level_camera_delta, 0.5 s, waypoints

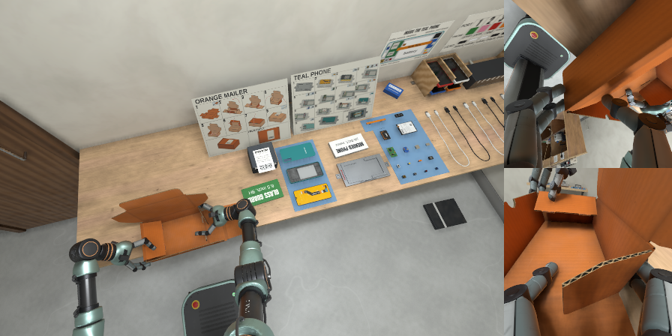R -273 1072 212, -93 34 -12, -18 -16 97, 87, tips 0 -53 146, 12 52 147, -12 51 147. L -437 1022 70, 56 83 1, 42 -29 86, 48, tips 0 28 144, 12 -40 148, -12 -35 147. Base. Camera 1094, -3 92 39, 100 3 0

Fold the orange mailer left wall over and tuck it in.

R501508499504501499497t500500500i500494500m500500500 L498508498489500506452t500476494i500527495m500525495 B500500500
